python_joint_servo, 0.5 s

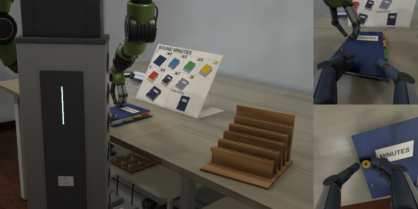R joints -13 0 72 22 -38 145, 477 -104 46, -3 -2 -100, -82 -57 4, 26, tips 0 -22 146, 12 20 147, -12 20 147. L joints -50 -12 57 125 -31 -42, 318 -78 42, 76 -51 -40, -60 -79 -15, 50, tips 0 34 145, 12 -33 147, -12 -33 147. Torso joints 795. Base. Camera -1341 -254 565, 96 -1 -28, -1 -100 2
right.servo_j([-0.231, 0.007, 1.252, 0.375, -0.667, 2.536])
right.gripper.move(0.026)
right.move_thumb(0.000, -0.022, 0.146)
right.move_index(0.012, 0.020, 0.147)
right.move_middle(-0.012, 0.020, 0.147)
left.servo_j([-0.871, -0.213, 0.988, 2.190, -0.543, -0.742])
left.gripper.move(0.050)
left.move_thumb(0.000, 0.034, 0.145)
left.move_index(0.012, -0.033, 0.147)
left.move_middle(-0.012, -0.033, 0.147)
torso.move(0.795)
base.move(0.000, 0.000, 0.000)

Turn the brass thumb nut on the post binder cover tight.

right.servo_j([-0.130, 0.188, 1.026, 0.695, -1.345, 1.284])
right.gripper.move(0.027)
right.move_thumb(0.000, -0.023, 0.146)
right.move_index(0.012, 0.022, 0.147)
right.move_middle(-0.012, 0.022, 0.147)
left.servo_j([-0.876, -0.211, 0.980, 2.182, -0.525, -0.739])
left.gripper.move(0.055)
left.move_thumb(0.000, 0.039, 0.146)
base.move(0.000, 0.000, -0.001)
